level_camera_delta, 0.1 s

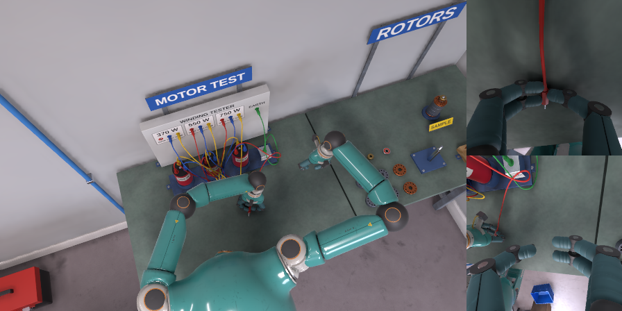R 234 1357 584, -22 98 2, 93 20 30, 22, tips 0 -20 130, 12 19 131, -12 19 130. L -10 1547 474, -14 97 -18, 96 8 -28, 4, tips 0 12 129, 12 -8 129, -12 -10 131. Base. Camera 1548, -5 90 43, 100 5 0

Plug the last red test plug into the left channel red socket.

R500500500500500500501t500499500i500501500m500500500 L499488500500499500496t500482487i500513492m500517490 B500500500
